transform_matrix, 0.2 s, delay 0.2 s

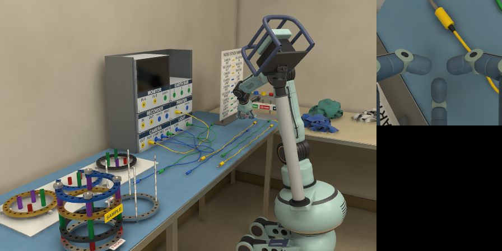R 346 -342 57, 4 -62 -78, -22 76 -62, 19, tips 0 -18 133, 15 9 133, -16 9 133. Base. Camera -363 1648 606, 47 -84 -28, -87 -49 0
matrix: -0.974 -0.220 0.043 0.346 -0.199 0.755 -0.625 -0.342 0.105 -0.617 -0.780 0.057; gripper: 0.019; thumb: 0.000 -0.018 0.133; index: 0.015 0.009 0.133; middle: -0.016 0.009 0.133
base: 0.000 0.000 0.000

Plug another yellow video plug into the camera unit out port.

matrix: -1.000 -0.003 -0.017 0.319 0.007 0.812 -0.584 -0.375 0.015 -0.584 -0.812 0.036; gripper: 0.020; index: 0.016 0.009 0.132
